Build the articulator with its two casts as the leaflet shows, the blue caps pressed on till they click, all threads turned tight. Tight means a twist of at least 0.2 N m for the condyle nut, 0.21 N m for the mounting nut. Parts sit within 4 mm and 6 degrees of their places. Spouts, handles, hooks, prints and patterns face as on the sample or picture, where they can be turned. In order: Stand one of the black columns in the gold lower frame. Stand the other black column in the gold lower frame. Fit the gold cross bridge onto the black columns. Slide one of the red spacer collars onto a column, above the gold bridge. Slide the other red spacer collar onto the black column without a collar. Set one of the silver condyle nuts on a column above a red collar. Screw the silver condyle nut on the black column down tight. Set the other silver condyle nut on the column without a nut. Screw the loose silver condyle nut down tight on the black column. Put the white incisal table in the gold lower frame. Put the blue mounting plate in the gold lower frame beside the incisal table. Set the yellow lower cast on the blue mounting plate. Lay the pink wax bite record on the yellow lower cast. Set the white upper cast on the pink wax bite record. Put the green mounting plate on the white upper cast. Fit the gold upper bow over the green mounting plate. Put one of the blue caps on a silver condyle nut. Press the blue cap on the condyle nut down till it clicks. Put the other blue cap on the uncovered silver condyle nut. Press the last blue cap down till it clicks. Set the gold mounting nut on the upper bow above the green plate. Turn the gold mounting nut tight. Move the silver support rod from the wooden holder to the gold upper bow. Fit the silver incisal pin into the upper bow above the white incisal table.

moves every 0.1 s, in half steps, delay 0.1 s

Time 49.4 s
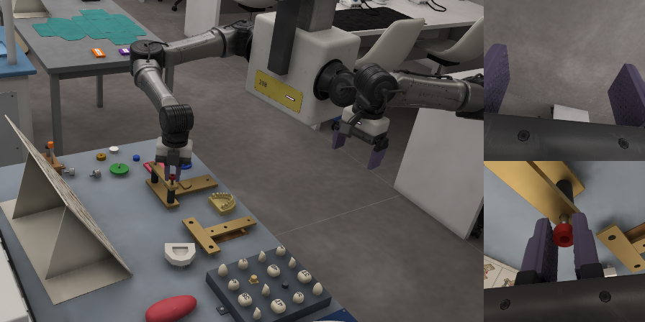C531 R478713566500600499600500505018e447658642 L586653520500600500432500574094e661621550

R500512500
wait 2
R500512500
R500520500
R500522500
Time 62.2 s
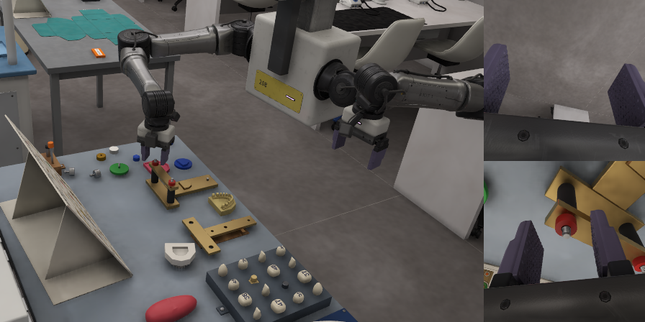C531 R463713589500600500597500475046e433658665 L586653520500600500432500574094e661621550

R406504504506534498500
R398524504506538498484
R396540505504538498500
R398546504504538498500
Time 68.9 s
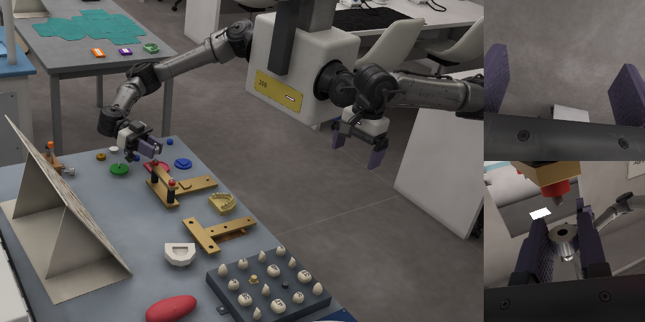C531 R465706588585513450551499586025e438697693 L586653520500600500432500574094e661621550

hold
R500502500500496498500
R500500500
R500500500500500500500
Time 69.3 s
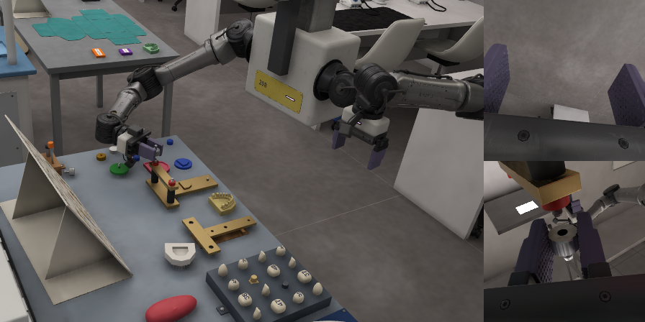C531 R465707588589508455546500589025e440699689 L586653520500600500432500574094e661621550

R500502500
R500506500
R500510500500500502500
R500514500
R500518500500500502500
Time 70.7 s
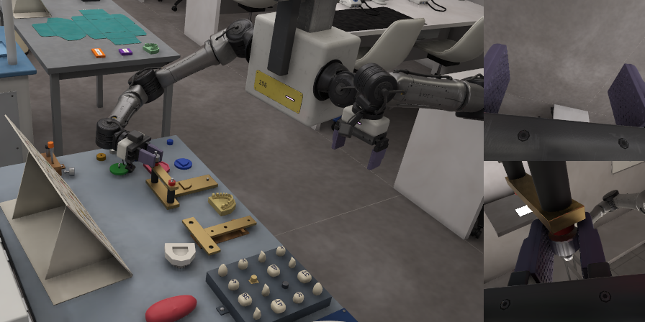C531 R466712588589510454546501589025e441701689 L586653520500600500432500574094e661621550

hold
hold
R500500498504502504500
R500500498508502514500
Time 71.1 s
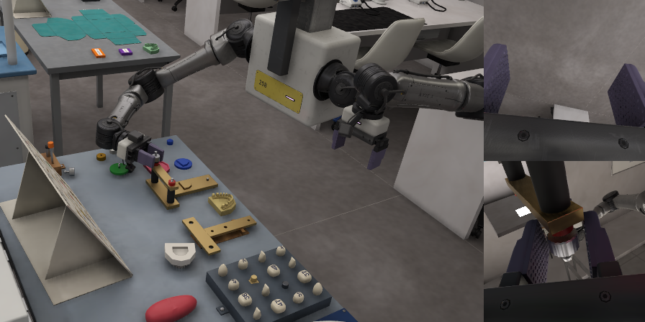C531 R466712588588510454546501589035e441701689 L586653520500600500432500574094e661621550

R500500500513500524500
R500500500515498530500
R500502498517500534500e474446497
R500502500519500538500
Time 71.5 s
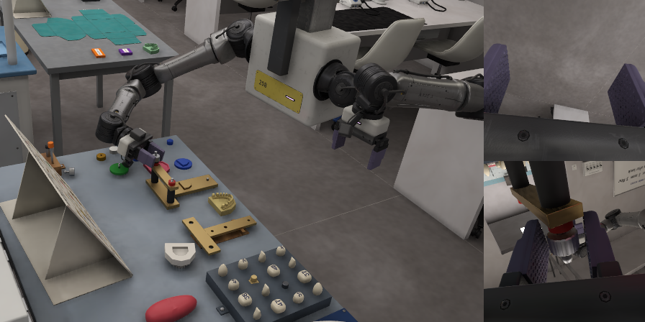C531 R466712588586526456546500589035e438696689 L586653520500600500432500574094e661621550

R498500500519500538500
R500500500519500536500
R500500500519500536500
R500502502519500536500
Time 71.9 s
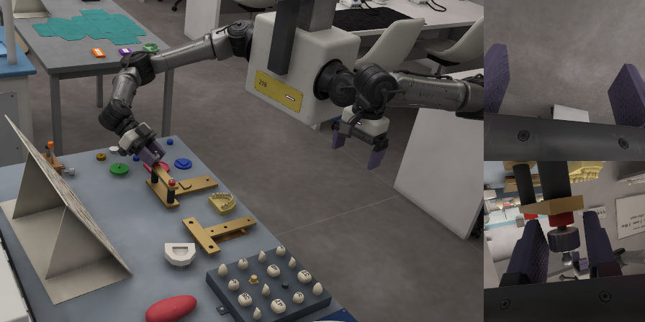C531 R466713588576553461546500589035e433684688 L586653520500600500432500574094e661621550

R498502502519500536500
R498500500519500536500
R498498500519500538500
R498500500519500538500
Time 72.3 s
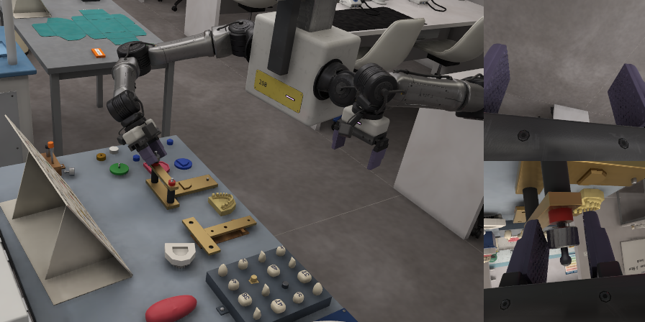C531 R465713588559575469546500589035e430675684 L586653520500600500432500574094e661621550

R496500502519500536500
R496500502519500536500
R498498502519500536500
R498498502519500536500
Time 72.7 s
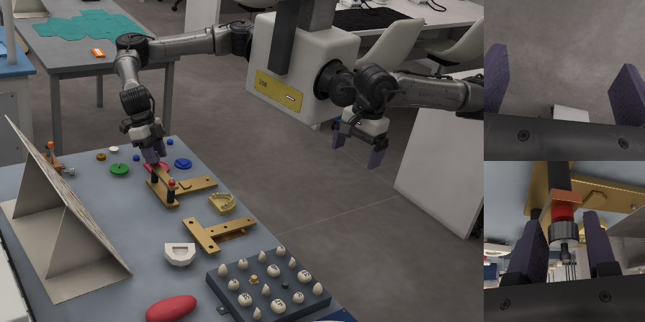C531 R465713589534592482546500589035e430663675 L586653520500600500432500574094e661621550

R496498502519498536500
R496498502517498536500
R496498502515500532500
R498498502513500526500
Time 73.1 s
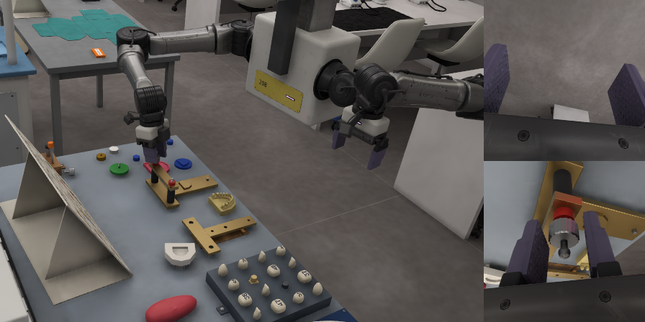C531 R464713589513599493545500589035e432658669 L586653520500600500432500574094e661621550

R498498500508486516500
R500498500504460508500
R500500500502436502500
R500502500500420500500
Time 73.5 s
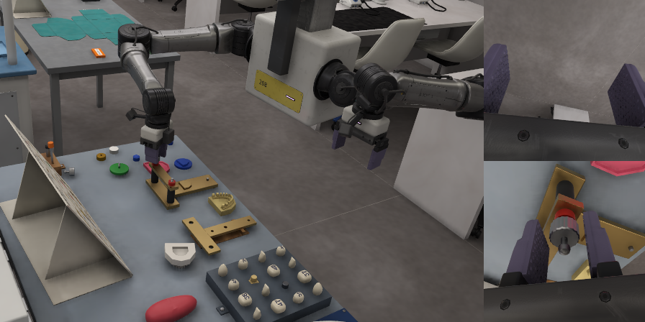C531 R463712589500600500529500596035e433654664 L586653520500600500432500574094e661621550

R500502500500412500500e500494500
R500500500500410500500
R500498500500414500500
R500500500500424500500
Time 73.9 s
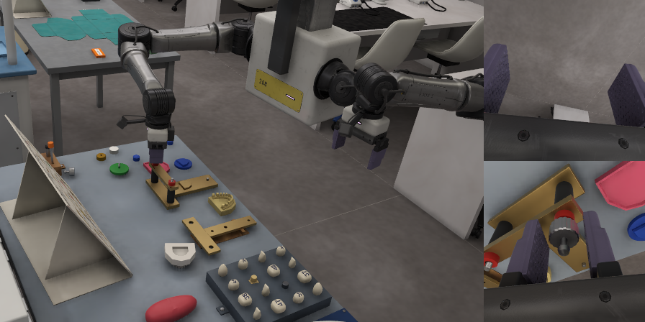C531 R464712589500600500475500597035e433653664 L586653520500600500432500574094e661620550

R500500500500444500500
R500500500500472500500
hold
hold
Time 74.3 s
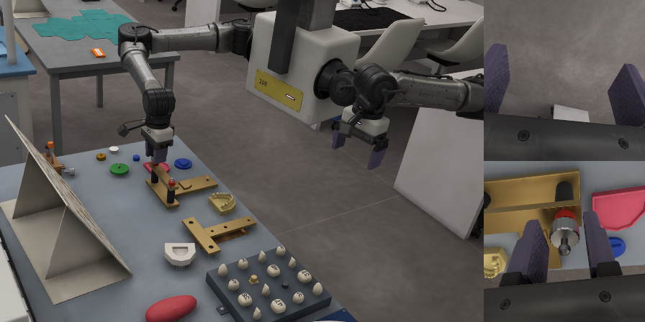C531 R463712589500600500439500579035e433654664 L586653520500600500432500574094e661620550

R500500500500502500465
hold
hold
hold
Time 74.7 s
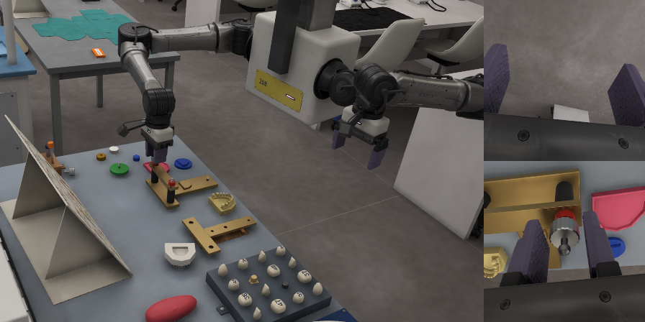C531 R463712589500600500439500580030e433654664 L586653520500600500432500574094e661620550

hold
hold
R502500500500504500500
R502500500500532500500
R502500500500566500500
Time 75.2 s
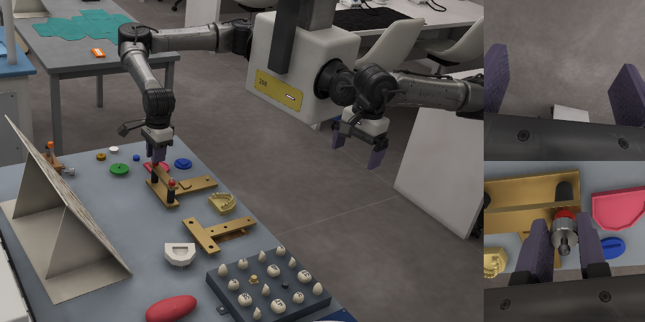C531 R463712589500600500440500580025e433654664 L586653520500600500432500574094e661620550

R502500500500592500500e500500500
R500500500500604498500
R500500500500610498500
R500500500500614500500
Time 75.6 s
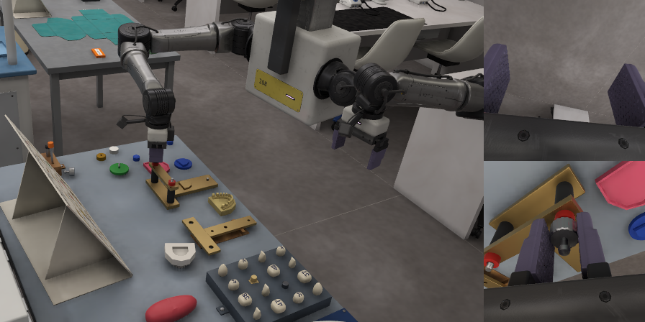C531 R463712589500600500494500600025e433654664 L586653520500600500432500574094e661620550

R500500500500614500500e500500500
R500500500500612500500
R500500500500612500500
R500500500500612500500
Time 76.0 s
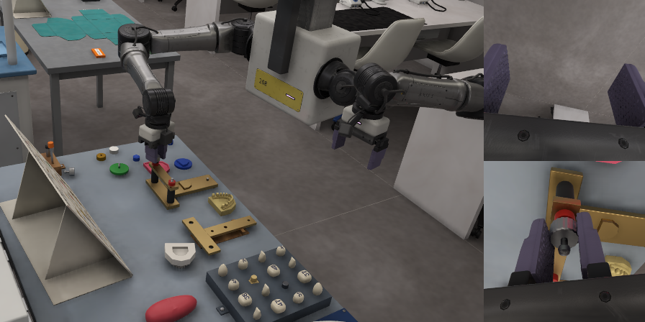C531 R463712589500600500575500567025e433655664 L586653520500600500432500574094e661620550

R502500500500612500500e500496498
R502500500500612500500
R502500502500612500500
R502500502500614500500
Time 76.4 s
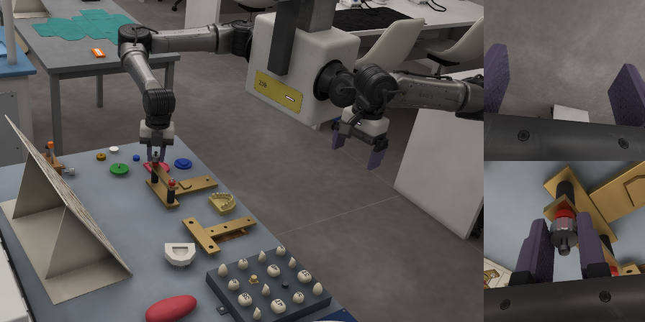C531 R463712589499600500600501503025e433655664 L586653520500600500432500574094e661621550

R502500500500614500500
R502500500500612498500
R502500500500612498500
R502500500500612500500
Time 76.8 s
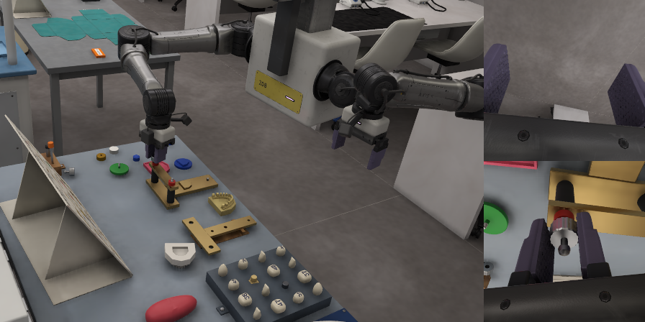C531 R463712589499600500572500430025e433656664 L586653520500600500432500574094e661621550

R502500500500612500500
R502500500500612498500e500498500
R502500500500612498500
R502500500500610500500
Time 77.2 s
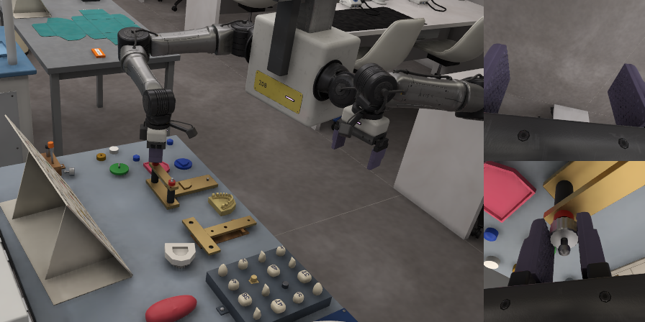C531 R463712589500600500500500400025e433657664 L586653520500600500432500574094e661621550

R502500500500602500500
R502500500500586500500
R502500498500552500500
R502500498500520500500
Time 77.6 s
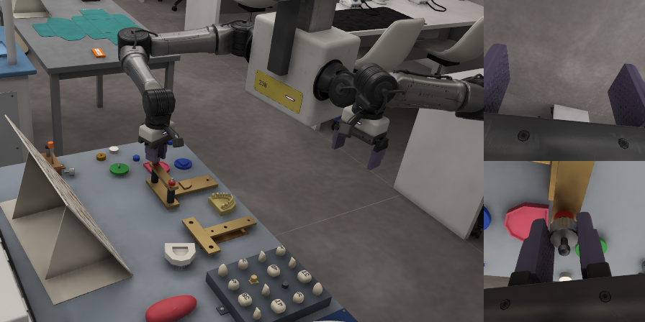C531 R463713589500600501435500424025e433658665 L586653520500600500432500574094e661621550

hold
hold
R502500498500500500510
hold
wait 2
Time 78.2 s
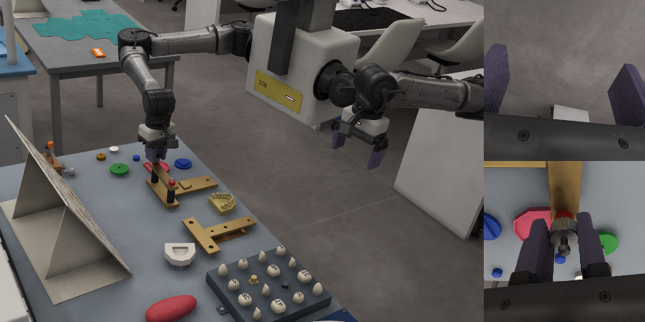C531 R463713589500600501428500431025e433658664 L586653520500600500432500574094e661621550

hold
hold
R498500502500494500500
R498500502500466500500
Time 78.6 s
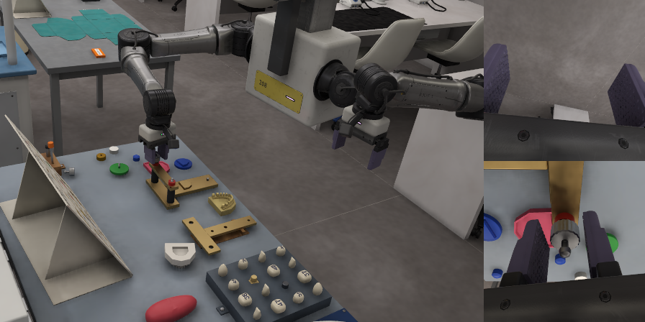C531 R464713589500600501428500431035e433658664 L586653520500600500432500573094e661621550

R500500500500436500500
R500500500500410500500
R500500500500396500500
R500500500500392500500
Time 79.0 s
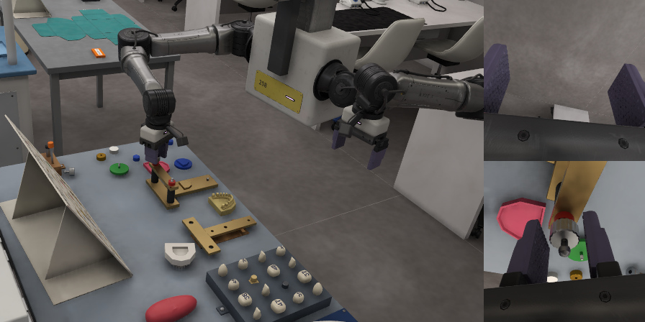C531 R464713589500600501460500408035e433658664 L586653520500600500432500574094e661621550

R500500500500390500500e500492500
R500500500500390500500
R500500500500390500500
R500502500500392500500
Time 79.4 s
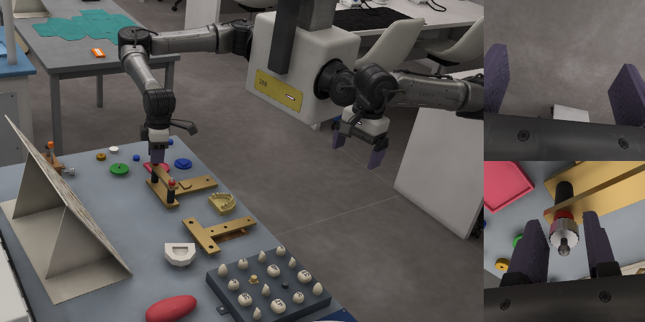C531 R464712589500600500536501407035e433656664 L586653520500600500432500574094e661620550

R500500500500390500500
R500500500500390500500
R500500500500390500500
R500500500500390500500e500490498
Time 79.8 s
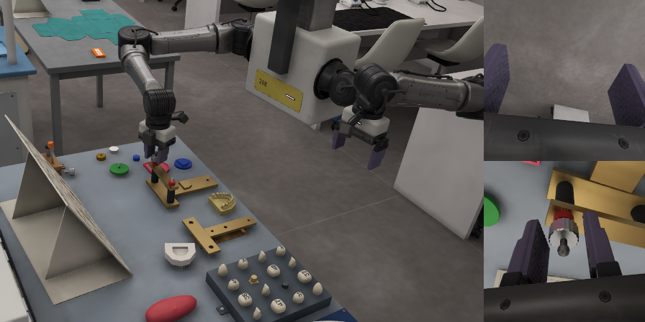C531 R464713589499600500591501459035e433656664 L586653520500600500432500574094e661620550

R500500500500390500500
R500498500500390500500
R500500500500390500500
R498500500500390500500
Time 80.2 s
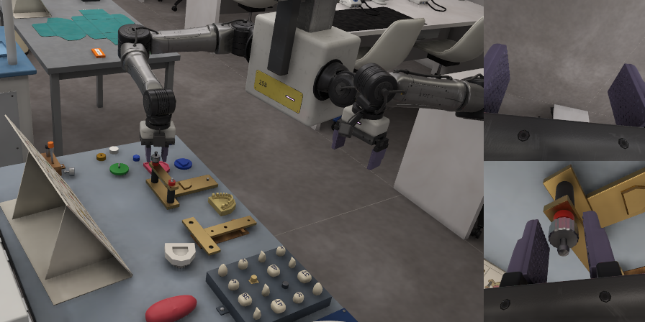C531 R464713589499600500594501535035e433655664 L586653520500600500432500574094e661621550

R498500502500390500500
R500500502500390500500
R500500500500390500500
R500500500500390500500e500494500
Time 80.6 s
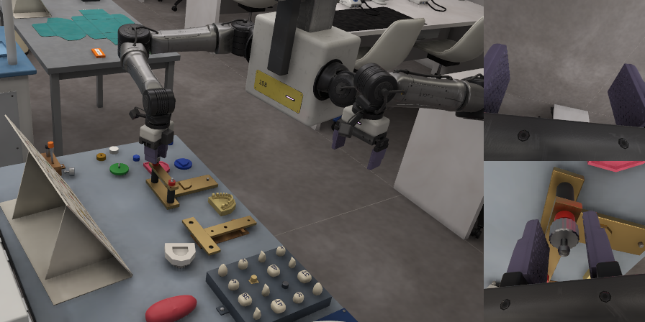C531 R463713589500600500541500591035e433655665 L586653520500600500432500574094e661621550

R500500500500390500500
R500500500500390500500
R500500500500392500500
R500500500500390500500
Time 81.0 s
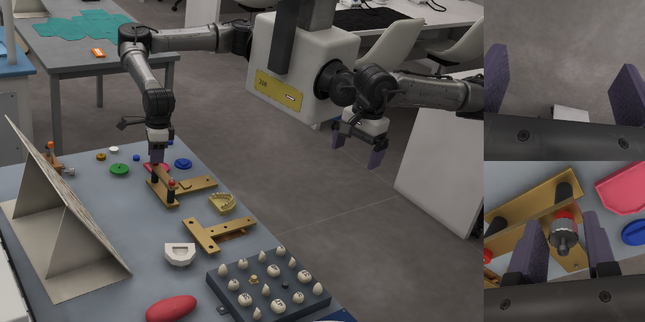C531 R463713589500600500456500590035e433654665 L586653520500600500432500574094e661621550

R500500500500390500500
R500500500500390500500e500490498
R500500500500392500500
R500500500500402500500
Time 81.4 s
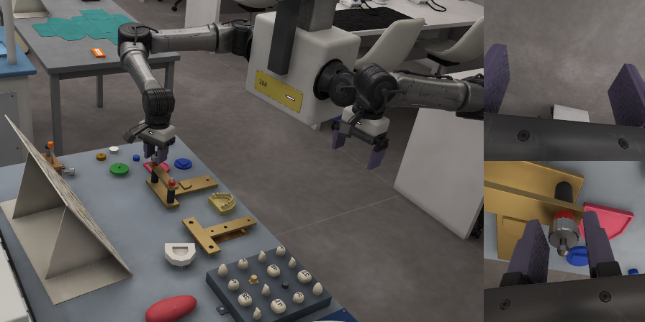C531 R463713589501600500409501542035e433653664 L586653520500600500432500574094e661621550

R500500500500418500500
R500500500500448500500
hold
R500500500
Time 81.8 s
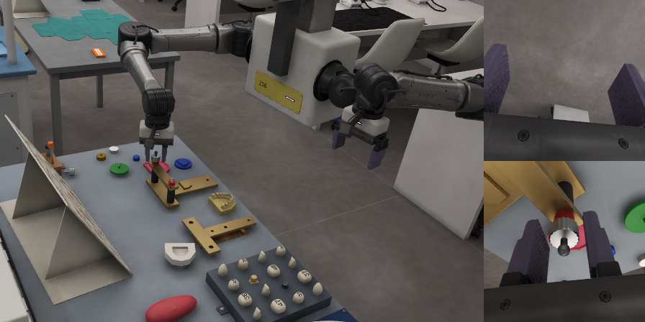C531 R463713589501600500401501486035e433653664 L586653520500600500432500573094e661621550

hold
R500500500500500500465
hold
hold
hold
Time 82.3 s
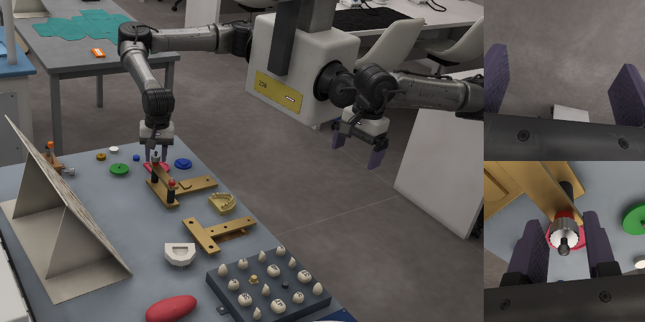C531 R463713589501600500401501484032e433653664 L586653520500600500432500574094e661621550

hold
hold
R500500500500506500500
R500500500500532500500
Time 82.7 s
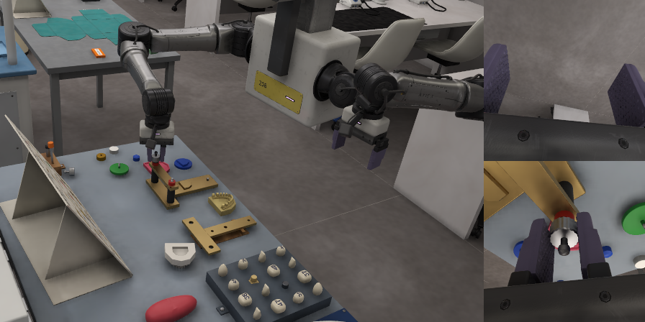C531 R463713589501600500401501485025e433653664 L586653520500600500432500574094e661621550

R500500500500564500500
R500500500500590500500
R500500500500604500500
R500500500500610500500
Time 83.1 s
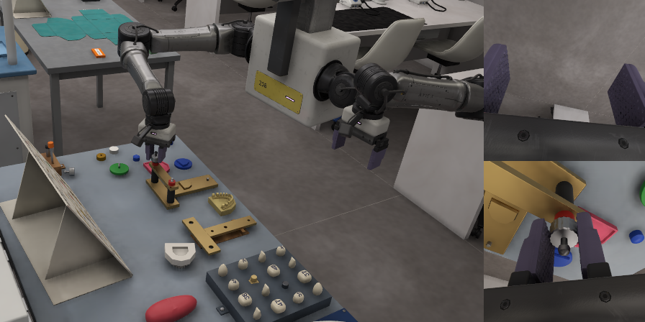C531 R463713589500600500409501542025e433654664 L586653520500600500432500574094e661621550

R500500500500610500500e500494500
R500500500500610500500
R498500500502610500500
R498502500500610500500
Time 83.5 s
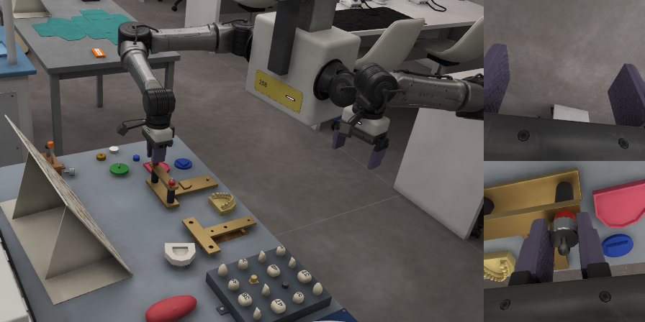C531 R464713589500600500456500590025e433653664 L586653520500600500432500573094e661621550

R498502500500610500500
R498502500500610500500
R498502502500610500500
R498502502500610500500
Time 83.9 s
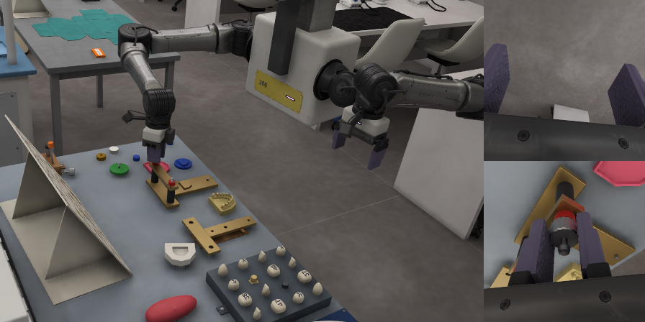C531 R464713589500600499532501595025e433654664 L586653520500600500432500574094e661621550

R498502502500610500500e500498500
R498502502500610500500
R498502502500610500500
R500502502500610500500
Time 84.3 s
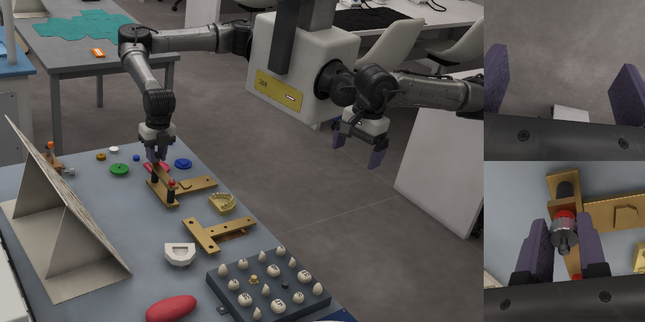C531 R463713589499600500589501545025e433654664 L586653520500600500432500573094e661621550

R500502502500610500500
R500502502500610498500
R500502502500610498500e500502500
R500502502500610500500
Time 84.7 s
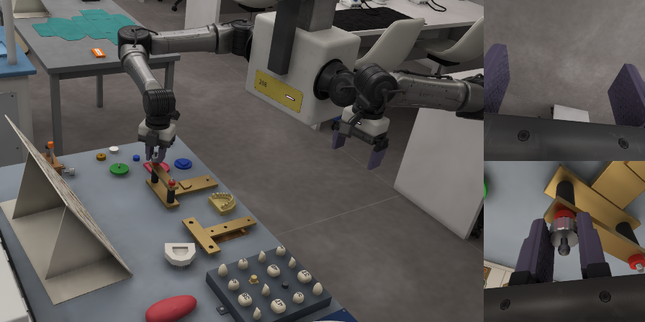C531 R463713589499600500595500469025e433656665 L586653520500600500432500574094e661621550

R500502502500610500500
R500502502500610498500
R500502502500612498500
R500502502500610500500
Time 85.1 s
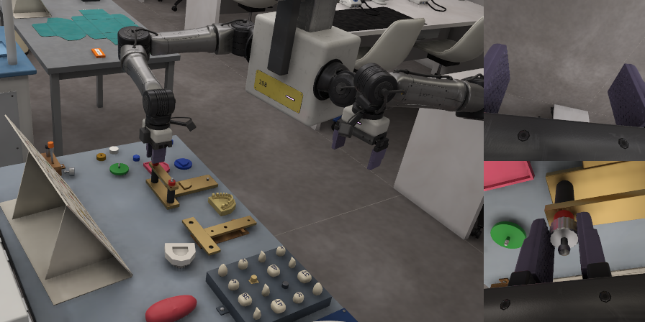C531 R463713589500600500546500411025e433657664 L586653520500600500432500574094e661621550

R500502502500610500500e500500500
R500502502500610500500
R500502502500608500500
R500502502500600500500
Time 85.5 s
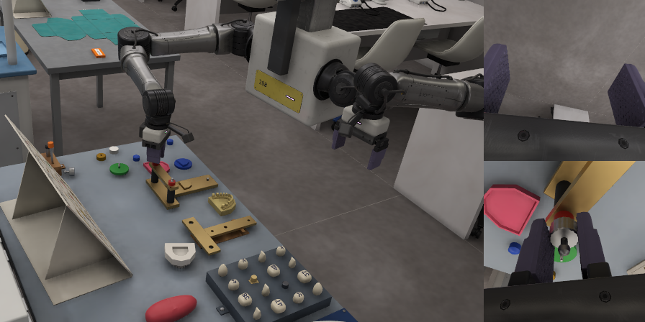C531 R463713589500600501470501405025e433657665 L586653520500600500432500573094e661621550

R500502500500584500500
R500502500500552500500
hold
hold
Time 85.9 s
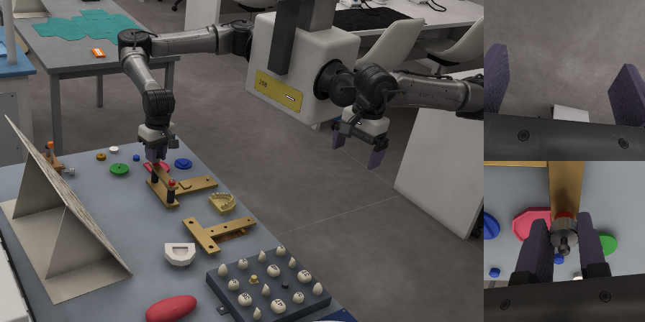C531 R463713589500600501428500431025e433658665 L586653520500600500432500574094e661621550

hold
R500502500500500500510
hold
hold
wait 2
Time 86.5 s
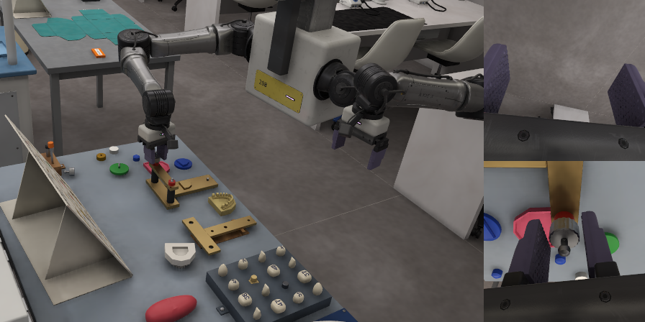C531 R463713589500600501428501431035e433659665 L586653520500600500432500574094e661621550

hold
R500498500500482500500
R500498500500450500500
R500500500500420500500
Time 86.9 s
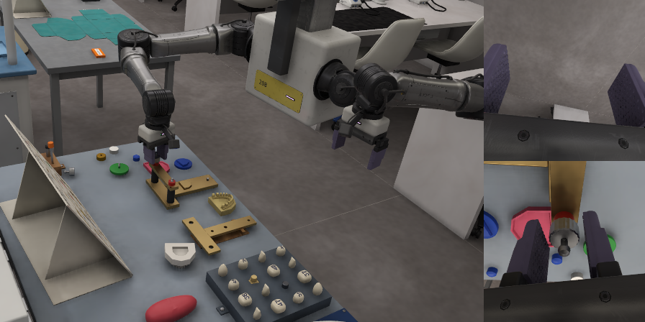C531 R463713589500600501434501425035e433659665 L586653520500600500432500574094e661621550

R500500500498402500500e500490498
R500500500500394500500
R500498500500390500500
R500500500500390500500
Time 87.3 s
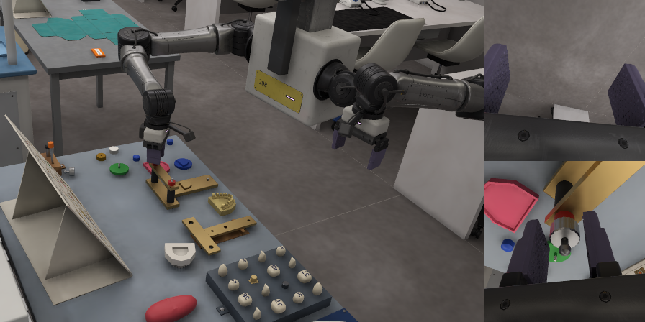C531 R463713589500600501498501400035e433657665 L586653520500600500432500574094e661621550

R500500500500390500500
R500502500500390500500
R500500500500390500500
R500500500500390500500e500488498
